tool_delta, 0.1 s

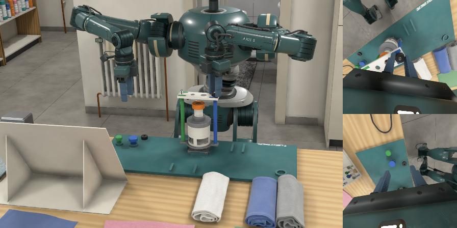R -188 691 1764, 0 100 0, 24 0 97, 54. L 122 645 1646, 0 100 0, 54 0 -84, 25. Base. Camera 886, -2 40 92, 100 4 0

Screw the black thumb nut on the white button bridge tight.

R500500500 L501500501500500501515 B500500500
